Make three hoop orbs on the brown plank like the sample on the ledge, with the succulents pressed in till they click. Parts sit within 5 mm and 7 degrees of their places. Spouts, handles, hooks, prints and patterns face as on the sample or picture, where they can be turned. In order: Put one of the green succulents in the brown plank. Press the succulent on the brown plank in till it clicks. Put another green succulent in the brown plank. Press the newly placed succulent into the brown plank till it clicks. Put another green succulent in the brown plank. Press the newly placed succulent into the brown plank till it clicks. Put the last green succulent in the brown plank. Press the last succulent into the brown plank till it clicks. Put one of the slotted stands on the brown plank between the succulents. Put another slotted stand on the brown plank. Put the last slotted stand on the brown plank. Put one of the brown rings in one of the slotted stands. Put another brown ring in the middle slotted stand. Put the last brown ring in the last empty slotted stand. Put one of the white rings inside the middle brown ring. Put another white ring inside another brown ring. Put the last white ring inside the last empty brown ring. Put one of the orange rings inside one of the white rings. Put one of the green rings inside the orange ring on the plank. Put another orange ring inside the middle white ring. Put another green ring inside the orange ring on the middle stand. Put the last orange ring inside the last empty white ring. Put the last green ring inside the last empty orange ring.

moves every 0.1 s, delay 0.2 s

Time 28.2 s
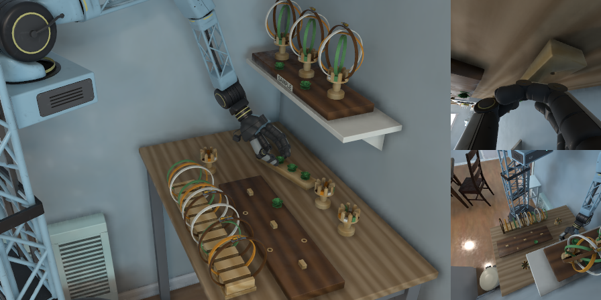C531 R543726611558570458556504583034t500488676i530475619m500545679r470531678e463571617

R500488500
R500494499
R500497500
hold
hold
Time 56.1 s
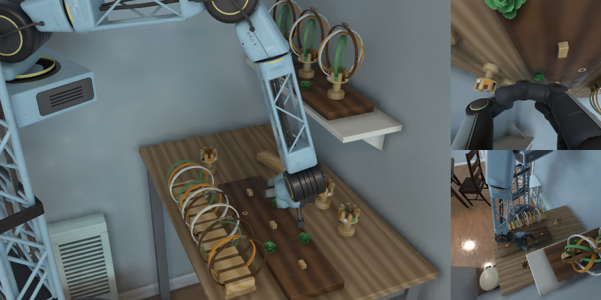C531 R547714541502568573400503501054t500477676i530475619m500554677r470531678e504560510

R505500523500520499500
R505501522500520499500
R505500522501520500500
R505500523501520500500
R505501524501520500500
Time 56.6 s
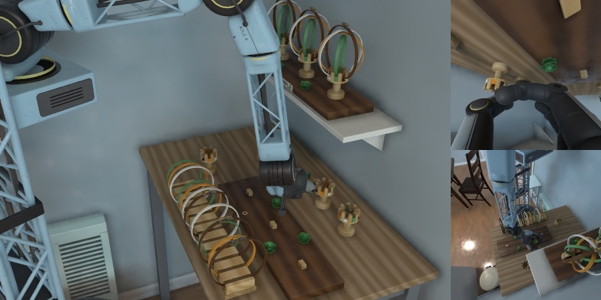C531 R550714553531567568408503538053t500477676i530475619m500554677r470531678e503554508

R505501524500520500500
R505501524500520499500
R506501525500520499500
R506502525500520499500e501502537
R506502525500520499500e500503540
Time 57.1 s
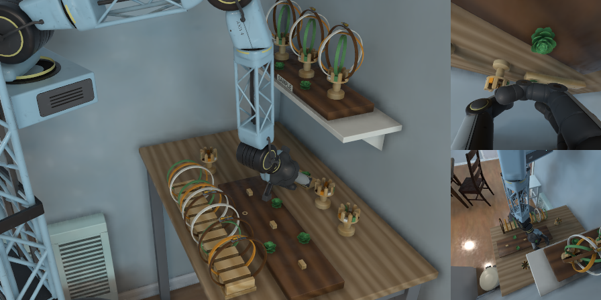C531 R553714563550567556424502565053t500477676i530475619m500554677r470531678e503553516

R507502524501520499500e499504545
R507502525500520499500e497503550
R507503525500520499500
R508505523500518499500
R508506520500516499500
